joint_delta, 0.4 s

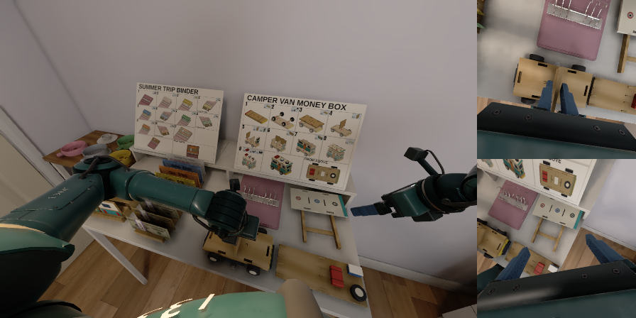R joints 99 69 -105 118 -97 53 14, 474 -236 201, 40 31 -86, 61 -79 -1, 110. L joints 65 36 -89 131 -135 94 93, 358 95 108, 36 -1 -93, -1 -100 0, 16. Torso joints 391. Base. Head 16 39. Camera 112 24 571, 75 22 -62, 28 -96 0

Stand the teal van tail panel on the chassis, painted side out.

L522502534535552539515500 B500500500 E500500
